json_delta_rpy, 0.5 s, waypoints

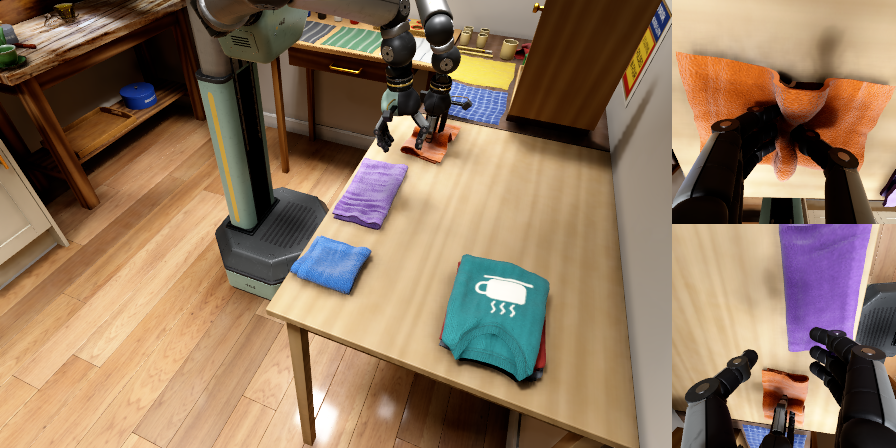R 552 -225 931, 16 0 -99, -99 0 -16, 60, tips 0 -40 145, 23 37 147, 0 38 146, -23 38 147. L 586 16 823, 0 -1 -100, -4 -100 1, 13, tips 0 17 146, 23 -13 147, 0 -14 147, -23 -14 147. Base. Camera 731 -1112 1508, -27 66 -70, 92 38 1

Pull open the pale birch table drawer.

{"right": {"position": {"x": 0.5, "y": -0.1, "z": -0.3}, "thumb": {"thumb_x": 0.0, "thumb_y": 0.5, "thumb_z": 0.0}, "index": {"index_x": 0.0, "index_y": 0.4, "index_z": 0.0}, "middle": {"middle_x": 0.0, "middle_y": -0.2, "middle_z": 0.4}, "ring": {"ring_x": 0.0, "ring_y": 0.2, "ring_z": 0.1}}, "left": {"position": {"x": -0.9, "y": 0.1, "z": -3.3}, "rotation": {"roll": -0.1, "pitch": 0.2, "yaw": -0.1}, "grip": 0.05, "thumb": {"thumb_x": 0.0, "thumb_y": -1.5, "thumb_z": -1.2}, "index": {"index_x": 0.0, "index_y": 9.7, "index_z": -0.7}, "middle": {"middle_x": 0.0, "middle_y": 4.3, "middle_z": -0.7}, "ring": {"ring_x": 0.0, "ring_y": 9.5, "ring_z": -0.2}}, "base": {"forward": 0.1, "left": -0.1, "turn_left": 0.0}}
